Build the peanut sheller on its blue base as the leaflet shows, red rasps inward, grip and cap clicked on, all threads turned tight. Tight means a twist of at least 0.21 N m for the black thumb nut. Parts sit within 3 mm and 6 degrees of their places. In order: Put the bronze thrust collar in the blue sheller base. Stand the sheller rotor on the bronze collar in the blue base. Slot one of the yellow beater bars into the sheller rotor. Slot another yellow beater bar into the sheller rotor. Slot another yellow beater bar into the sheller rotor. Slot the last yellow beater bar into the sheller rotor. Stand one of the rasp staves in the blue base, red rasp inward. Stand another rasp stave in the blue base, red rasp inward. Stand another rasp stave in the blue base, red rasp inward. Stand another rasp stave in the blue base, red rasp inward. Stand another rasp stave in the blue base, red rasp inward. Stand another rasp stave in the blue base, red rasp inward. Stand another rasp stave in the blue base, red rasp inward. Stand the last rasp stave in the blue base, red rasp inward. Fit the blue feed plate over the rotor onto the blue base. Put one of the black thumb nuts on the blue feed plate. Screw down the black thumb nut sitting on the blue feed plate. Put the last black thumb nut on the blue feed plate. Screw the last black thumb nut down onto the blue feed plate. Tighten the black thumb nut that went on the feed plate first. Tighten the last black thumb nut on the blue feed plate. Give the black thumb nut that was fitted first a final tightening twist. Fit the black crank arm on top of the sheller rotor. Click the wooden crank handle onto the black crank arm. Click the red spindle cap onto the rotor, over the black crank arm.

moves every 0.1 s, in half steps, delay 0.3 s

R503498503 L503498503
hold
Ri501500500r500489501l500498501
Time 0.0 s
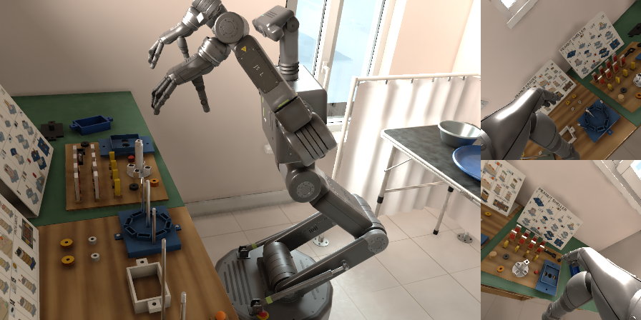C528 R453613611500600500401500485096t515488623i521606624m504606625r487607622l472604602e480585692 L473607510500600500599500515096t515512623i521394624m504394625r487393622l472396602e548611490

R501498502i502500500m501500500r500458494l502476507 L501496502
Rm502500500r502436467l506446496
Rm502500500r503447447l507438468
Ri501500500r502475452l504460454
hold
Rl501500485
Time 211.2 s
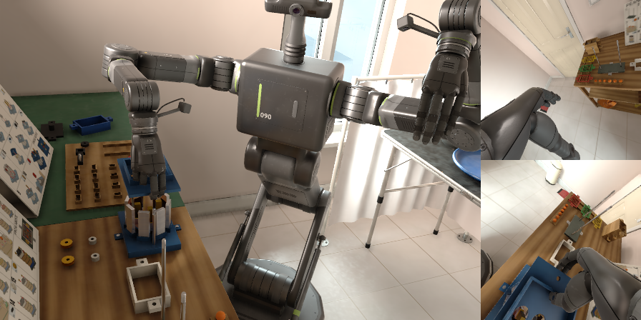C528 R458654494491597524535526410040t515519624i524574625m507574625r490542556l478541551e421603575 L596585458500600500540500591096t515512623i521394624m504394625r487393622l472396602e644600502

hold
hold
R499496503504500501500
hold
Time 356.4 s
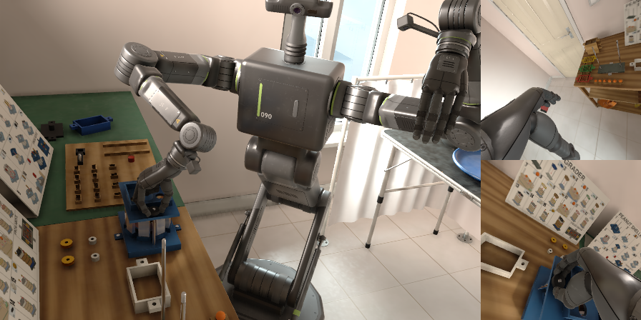C528 R459670493500600500402500482019t512529624i525561625m506565626r490542557l478542551e436597556 L596584459500600500540500591096t515512623i521394624m504394625r487393622l472396602e644599502

Rt501499500i500502500m500502500
Rt500499499i500502499m500504500
Rt502494500i500508500m500507500r500499502l500500502
Rt503495500i498509500r499501505l501499503
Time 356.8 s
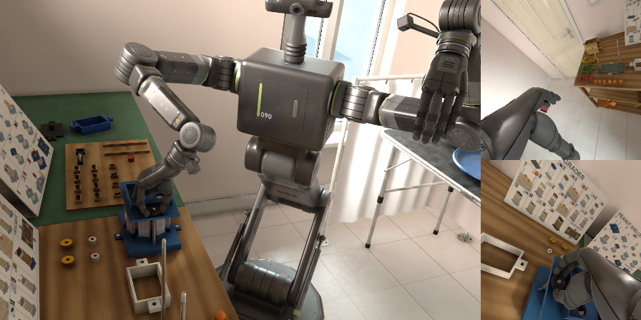C528 R458670494500600501402500483024t510526624i526563625m505565626r491541557l478541551e436597556 L596584459500600500540500591096t515512623i521394624m504394625r487393622l472396602e644599502

Rt504496500i498506500m501505499r499500505l501498504
Rt502500500i498502500r500500504l501499505
Rt501501500m501501499r500500502
Rm500499500r500500502
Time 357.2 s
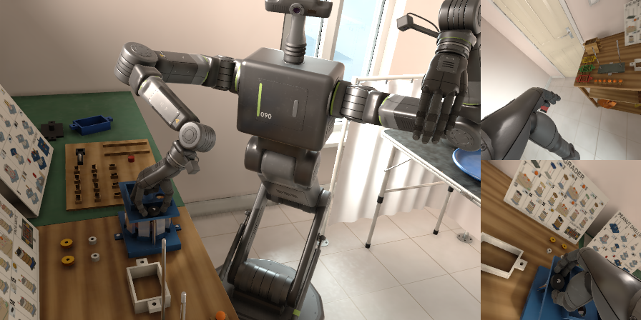C528 R458670494500600501402500482034t512522624i526570625m505572626r491540559l478540553e436597556 L596584459500600500540500591096t515512623i521394624m504394625r487393622l472396602e644599502

R499498503499476498500r500500502l500500502
R499498503499436498500r500500502
R497498503500404500500m500499500r500500502e448492566
R497498505500392500500l500500501
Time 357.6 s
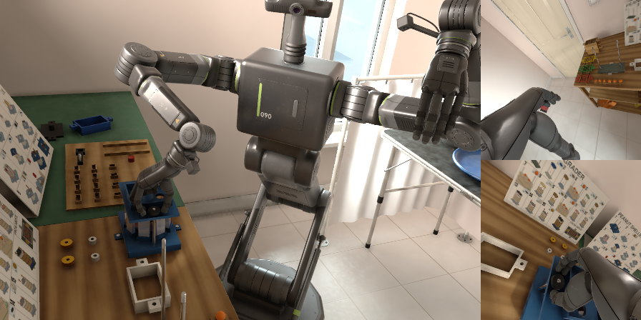C528 R458670494500600501402500482037t514521624i524572625m506574625r490541563l479539558e436597556 L596584459500600500540500591096t515512623i521394624m504394625r487393622l472396602e644600502

R499498504498414501500e457498565
R501496502497454499500
hold
hold
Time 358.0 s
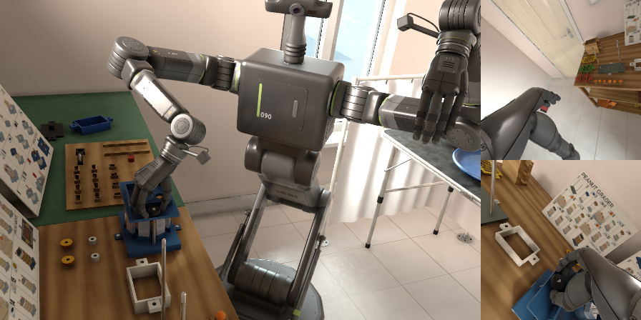C528 R458671494500600502426501432036t514521624i524572625m506572625r490541565l479539559e427596568 L596584459500600500540500591096t515512623i521394624m504394625r487393622l472396602e644600502

R499498503t500504500i500496500m500495500
hold
Rt500504500
Rt500504500i500496500m500495500
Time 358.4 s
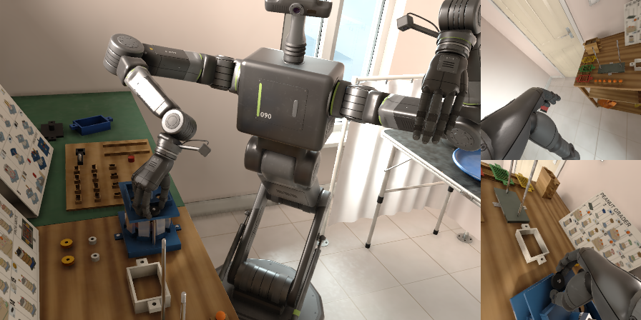C528 R458670494500600501442500419036t515522624i524572625m506572625r490541566l478539560e424596572 L596584459500600500540500591096t515512623i521394624m504394625r487393622l472396602e644600502

hold
Rt500499500i500496500m500495500
Ri500496500m501500500
Rt500506499i500499500m500498499
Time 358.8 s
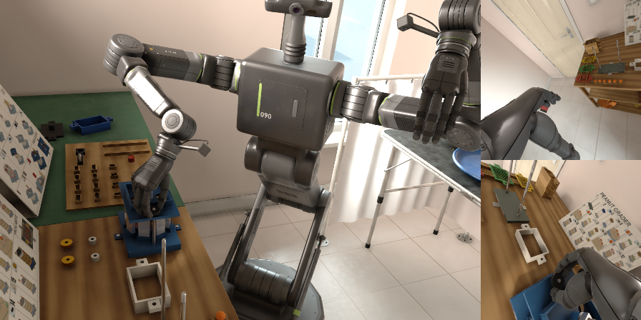C528 R458670494500600501441501419027t515526624i524568625m506567625r490541566l478539560e424596572 L596584459500600500540500591096t515512623i521394624m504394625r487393622l472396602e644600502

Rt502519495i499493498m500492497r500500498l501500498
Rt503530490i498488496m499486494r500500497
R499498503500514500500t502523492i498489496m499489495l501500497
R498498501500542500500t503523492i498488496m499488495r500500497l501500497
R498498501500564500500t503525492i498487496m499488495r500500497
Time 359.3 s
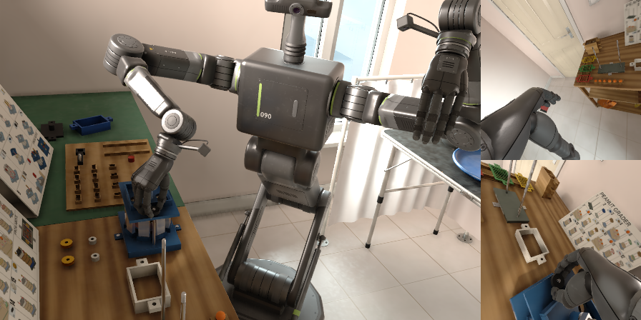C528 R458670494500600501441501419022t515528624i524565625m506564625r490541565l479539559e424596572 L596584459500600500540500591096t515512623i521394624m504394625r487393622l472396602e644600502

R499498503501572502500t506528490i498487496m500486494l501500498e540498444
R499498503501574502500t510532488i498487495m499484493r500500497l500500498
R497498505501574502500t513533487m499483492l500500498
R497498505500558500500t517532488m498482492r500501497l500500498
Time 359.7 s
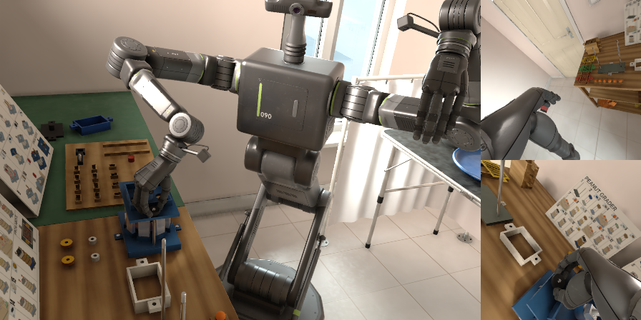C528 R458670494501600500420501440020t509528624i524562625m506563625r490540561l479539555e427597567 L596584459500600500540500592096t515512623i521394624m504394625r487393622l472396602e644600502

R499496504500532500500t519532487i497488495l500501498
Rt521531488i496486495
Rr499501498
Rt522531487i495485494l500501499
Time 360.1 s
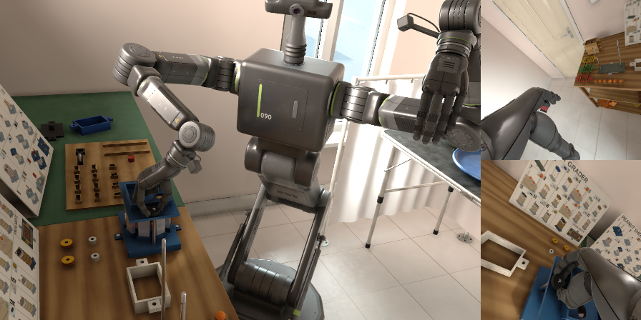C528 R458671494500600500402500480016t504531622i526562624m505562625r490541558l479539553e435598557 L596584459500600500540500591096t515512623i521394624m504394625r487393622l472396602e644600502

hold
Rt521531486i496483493m500489494r500502499l500501499
Rt511516495i499491497m500494497r500501500
Rt499500500i501500500m499500500r500499500l500499501
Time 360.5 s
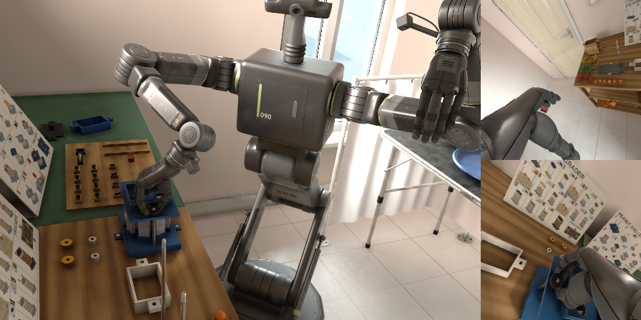C528 R458671495500600501402500482015t507531623i524563625m505559624r490542556l478541552e435598557 L595584459500600500540500591096t515512623i521394624m504394625r487393622l472396602e644600502

Rt500499500i501501500m500501500r500499501l500499501
Rt500499500i500502500m500502500r500499500
Rt502499500i500502500m500502500
Rt502498500i500503500m500502500
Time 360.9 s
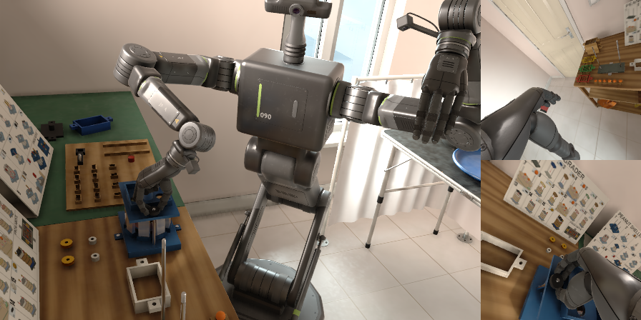C528 R458671494500600501402500482018t505529623i525564625m505560624r490542556l478541551e435598557 L596584459500600500540500591096t515512623i521394624m504394625r487393622l472396602e644600502

Rt506492500i500507500m500509500r500500503l501499502
Rt509492501m501511500r500499504l501499505
Rt508494501i499503500
Rt505499501i499501501m501503501r500499506
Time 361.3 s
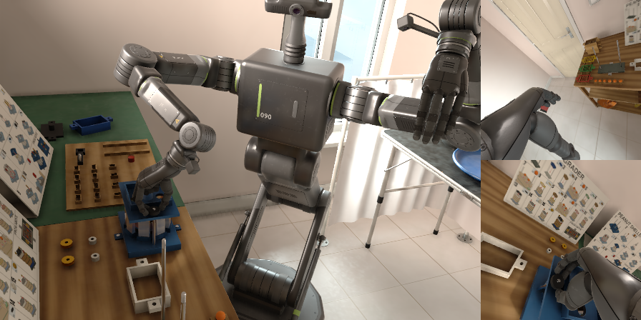C528 R458670494500600501402500483024t506527623i525567625m505563624r490541556l478540552e435598556 L596584459500600500540500592096t515512623i521394624m504394625r487393622l472396602e644600502

Rl500500502
Rt501502500r500500504l500500502
R499498503500476500500r500500502e490490514
R499498503499436498500l501500502
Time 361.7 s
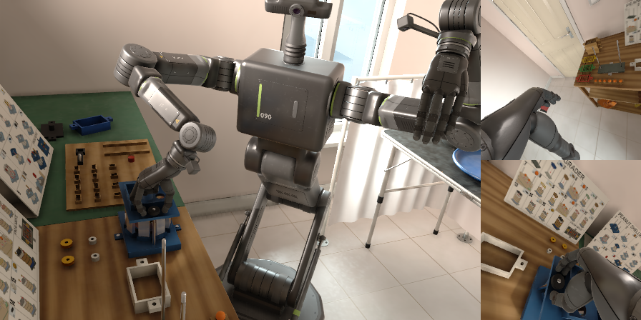C528 R458670494500600501402500482038t514520624i524572625m506573625r490540562l479539557e435598556 L596584459500600500540500592096t515512623i521394624m504394625r487393622l472396602e644600502

R497498503499404498500r500500501e450488565
R497498505499392498500
R499498503498412501500
R501498502498454501500
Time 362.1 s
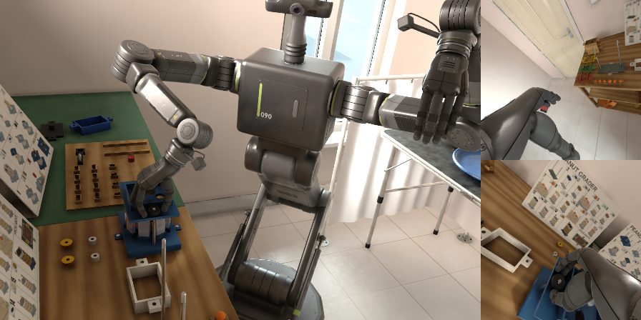C528 R458670494500600501410501456036t515522624i524572626m506572625r490540565l479539559e433597560 L596585458500600500540500591096t515512623i521394624m504394625r487393622l472396602e644599502

hold
hold
Rt500504501i500494500m500495500
hold
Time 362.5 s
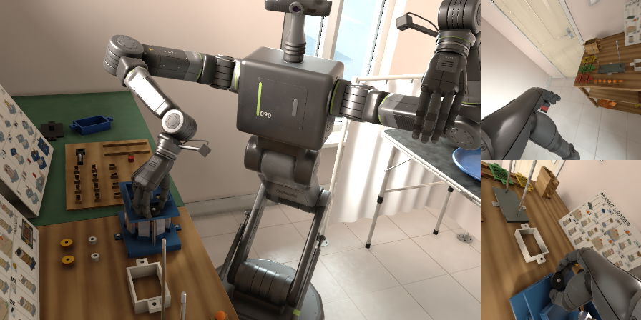C528 R458670494500600501442500419035t515522624i524572626m506572625r490540566l479539559e424597572 L595584459500600500540500591096t515512623i521394624m504394625r487393622l472396602e644599502

R497498503t500504500i500494500m500495500
Rt500506500i500494500m500495500
Rt500506500i500494500m500495500
Rt499500500i500498500m500495500
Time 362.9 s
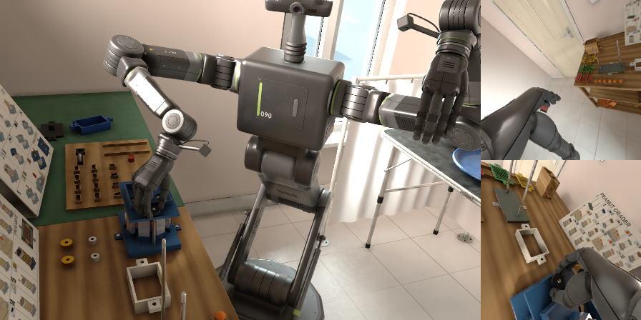C528 R458670494500600501441500419028t515525625i524567626m506568625r490540566l479539559e424597572 L596584459500600500540500591096t515512623i521394624m504394625r487393622l472396602e644599502

Rt500503499i500497499m500499500
Rt501515495i499491497m500495497r500500499l500500499
Rt502529490i498485495m499489495r500500497l500500497
Rt504537485i497481493m499485493
R499498503500514500500t504535486r500500497
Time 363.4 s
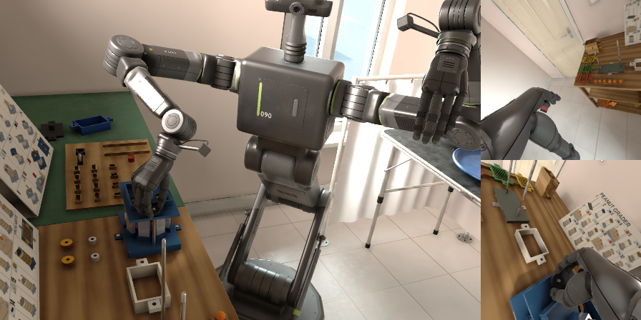C528 R458670494500600501441500419024t515526625i524564626m506564626r490540566l479539559e424597572 L596584459500600500540500591096t515512623i521394624m504394625r487393622l472396602e644599502

R499498503500542500500i496481493r500500497l501501498e523494467
R498498501500564500500l501501498
R499498503500572500500t507534486r500500497l501501498
R497498503500574500500t511534486r500500497l500500498e543498445
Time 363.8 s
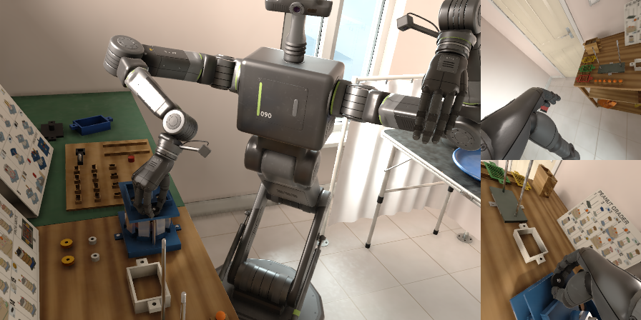C528 R458670494500600501436500423020t514528624i525563626m506562625r490540563l479539557e424597572 L596584459500600500540500591096t515512623i521394624m504394625r487393622l472396602e644599502

R497498505500574500500
R498496507501558502500t519534486i498485494m499483492r500501497l500500498
R498498507503532501500
Rt523534486i497485494l500501498
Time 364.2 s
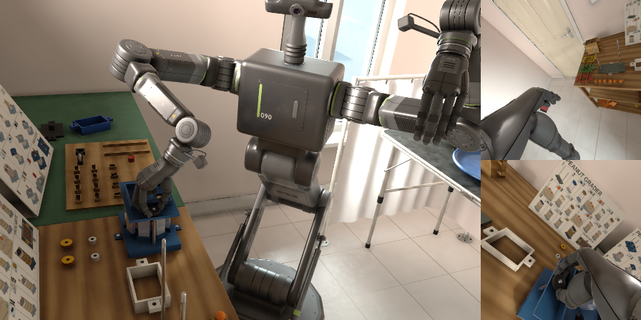C528 R458671493500600500407500463018t504529623i523560625m506564625r490540559l479540554e431597561 L596584458500600500540500592096t515512623i521394624m504394625r487393622l472396602e644600502

R499496504
Rt523533486i495483493m500485493r499501499
Rt515526491i496486495m500489495
Rt506509499i498495499m500496499r500501500
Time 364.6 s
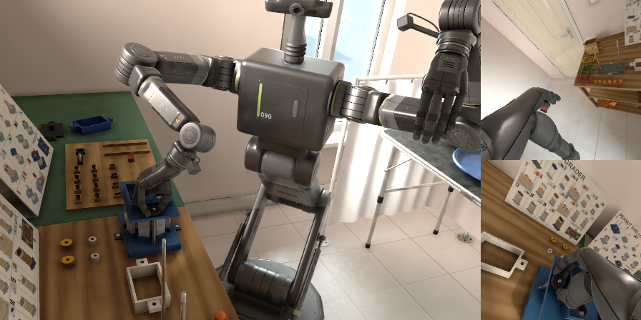C528 R458671494500600501402500481017t505530623i526561625m505562624r490541557l479541552e436597557 L596584459500600500540500591096t515512623i521394624m504394625r487393622l472396602e644599502

Rt499500500i500501500m500501500r501499501
Rt500499500m500501500
Rt501499500i500502500m500502500
Rt501498500i500502500m500502500
R499498503t503495500i500506500m500506500r500500501l500499501
Rt507492500i500509499m501508500r499500504l500499503
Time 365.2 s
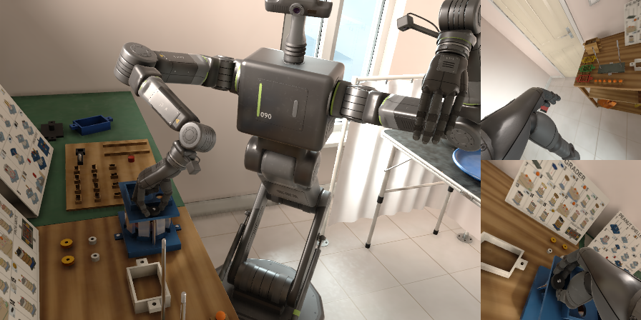C528 R458670494500600501402500481021t504528623i526563626m505564625r491541557l478541551e436597556 L596584459500600500540500591096t515512623i521394624m504394625r487393622l472396602e644600502

Rt508494500i498507499m501506500r499499504
Rt507498501r499500506l501499506
Ri498500500
Rt502501501r500501503
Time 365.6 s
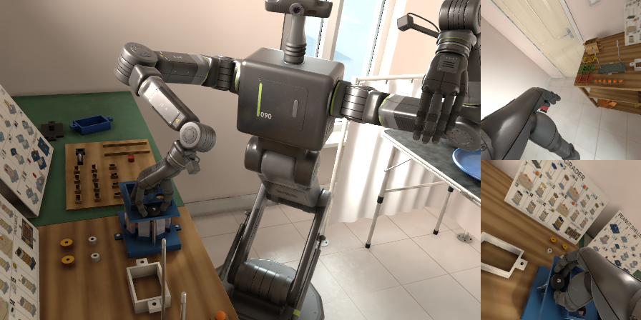C528 R458670494500600501402500482034t509522623i526571625m505571625r490540559l478540553e436597556 L596584459500600500540500591096t515512623i521394624m504394625r487393622l472396602e644600502

R499498503497494499500r500500502l500500502
R499498503499458498500t501500500
R499498503500418500500e455490555
R497498503500396500500r500500501l500500501
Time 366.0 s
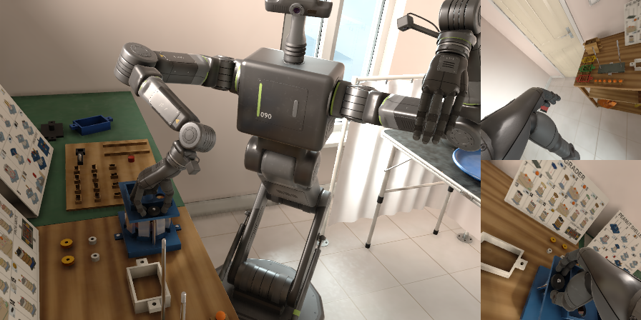C528 R458670494500600501402500482036t514521624i524572625m506572625r490541565l479539558e436597556 L596584459500600500540500591096t515512623i521394624m504394625r487393622l472396602e644600502

R497496505497398499500
R499498504497434499500
R499498503498472501500
R500498500
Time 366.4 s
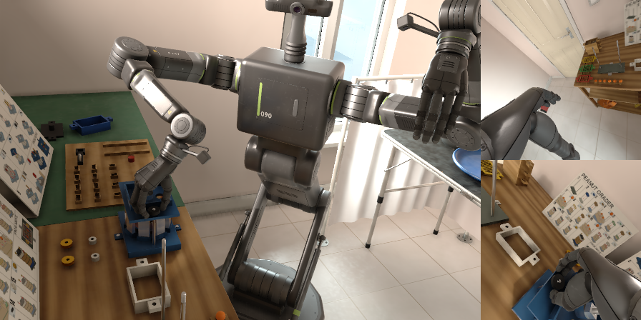C528 R458670494500600501426501433036t515521624i524572625m506572625r490540566l479539559e429596566 L596584459500600500540500591096t515512623i521394624m504394625r487393622l472396602e644599502

Rt500503500i500498500m500498500e502496499
Rt500505500i500496500m500496500
Rm500496500
Rt500504500i500496500m500496500
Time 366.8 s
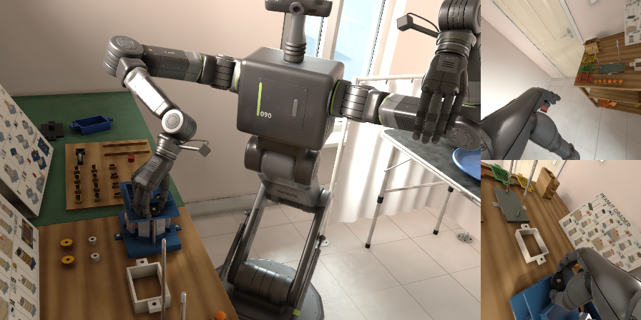C528 R458670494499600500442500419036t515522624i524572625m506572625r490540566l478539560e424598572 L596585459500600500540500591096t515512623i521394624m504394625r487393622l472396602e644599502

Rt500499500i500496500m500496500
Rt500499500i500496500m500496500
Ri500496500m500496500
Ri500501500m500496500
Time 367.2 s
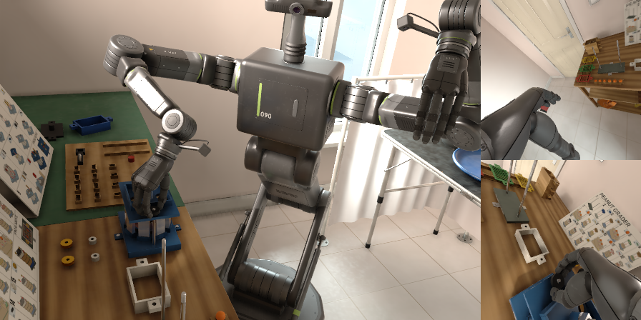C528 R458670494500600500441500419027t515526625i524567625m506568625r490540566l478539560e424597572 L596584459500600500540500591096t515512623i521394624m504394625r487393622l472396602e644599502

Rm500495500
Rt500506499i500497499m500498499
Rt501517496i499491498m500494497r500500497l501500498
hold
R501498502500502500500t501517496i499492498m500492497r500500497l501500497
R501498502500514500500t502519494i498490497m500491496r500500497l501500497
